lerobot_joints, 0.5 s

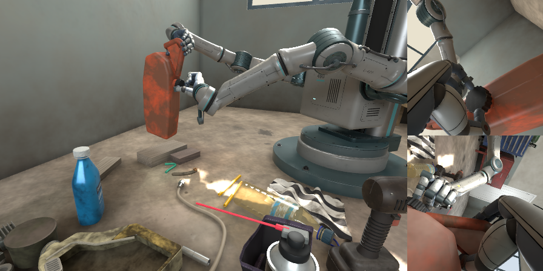R joints 101 40 107 41 7 -113 -103, 660 -204 456, 62 67 -41, -71 70 7, 58, tips 15 11 123, 22 85 123, 4 84 124, -12 81 120, -27 83 106. L joints 112 -2 35 61 -112 74 -57, 652 -196 339, 67 -73 11, 73 64 -23, 15, tips 16 -22 107, 19 -74 105, 7 -32 72, -8 -28 66, -17 -31 57. Torso joints 18. Camera 841 661 426, -30 -90 -32, -95 31 2
{"right_j1.pos": 100.6, "right_j2.pos": 39.9, "right_j3.pos": 106.9, "right_j4.pos": 40.9, "right_j5.pos": 7.2, "right_j6.pos": -112.9, "right_j7.pos": -103.2, "right_grip.pos": 63, "right_thumb_x.pos": 15.0, "right_thumb_y.pos": 11.4, "right_thumb_z.pos": 122.9, "right_index_x.pos": 21.9, "right_index_y.pos": 85.2, "right_index_z.pos": 123.3, "right_middle_x.pos": 4.3, "right_middle_y.pos": 84.1, "right_middle_z.pos": 123.5, "right_ring_x.pos": -12.4, "right_ring_y.pos": 81.3, "right_ring_z.pos": 119.9, "right_little_x.pos": -27.3, "right_little_y.pos": 82.8, "right_little_z.pos": 105.9, "left_j1.pos": 111.5, "left_j2.pos": -1.8, "left_j3.pos": 35.1, "left_j4.pos": 61.0, "left_j5.pos": -112.1, "left_j6.pos": 74.1, "left_j7.pos": -57.2, "left_grip.pos": 16, "left_thumb_x.pos": 16.1, "left_thumb_y.pos": -22.3, "left_thumb_z.pos": 106.6, "left_index_x.pos": 19.2, "left_index_y.pos": -73.5, "left_index_z.pos": 105.1, "left_middle_x.pos": 6.8, "left_middle_y.pos": -31.8, "left_middle_z.pos": 72.4, "left_ring_x.pos": -7.9, "left_ring_y.pos": -28.3, "left_ring_z.pos": 66.1, "left_little_x.pos": -16.7, "left_little_y.pos": -30.7, "left_little_z.pos": 57.3, "t1.pos": 18.2}

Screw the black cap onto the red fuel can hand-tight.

{"right_j1.pos": 100.8, "right_j2.pos": 40.1, "right_j3.pos": 106.9, "right_j4.pos": 41.3, "right_j5.pos": 6.9, "right_j6.pos": -112.4, "right_j7.pos": -103.4, "right_grip.pos": 46, "right_thumb_x.pos": 14.1, "right_thumb_y.pos": 52.3, "right_thumb_z.pos": 109.9, "right_index_x.pos": 20.3, "right_index_y.pos": 68.8, "right_index_z.pos": 123.3, "right_middle_x.pos": 5.0, "right_middle_y.pos": 68.7, "right_middle_z.pos": 121.2, "right_ring_x.pos": -11.6, "right_ring_y.pos": 79.1, "right_ring_z.pos": 119.9, "right_little_x.pos": -27.2, "right_little_y.pos": 82.7, "right_little_z.pos": 105.9, "left_j1.pos": 131.2, "left_j2.pos": -8.7, "left_j3.pos": 27.0, "left_j4.pos": 72.3, "left_j5.pos": -114.9, "left_j6.pos": 46.3, "left_j7.pos": -73.8, "left_grip.pos": 1, "left_thumb_x.pos": 20.4, "left_thumb_y.pos": -46.5, "left_thumb_z.pos": 94.6, "left_index_x.pos": 21.7, "left_index_y.pos": -50.3, "left_index_z.pos": 92.8, "left_middle_x.pos": 6.8, "left_middle_y.pos": -32.8, "left_middle_z.pos": 70.5, "left_ring_x.pos": -7.9, "left_ring_y.pos": -28.4, "left_ring_z.pos": 62.9, "left_little_x.pos": -16.1, "left_little_y.pos": -30.8, "left_little_z.pos": 58.1, "t1.pos": 18.2}
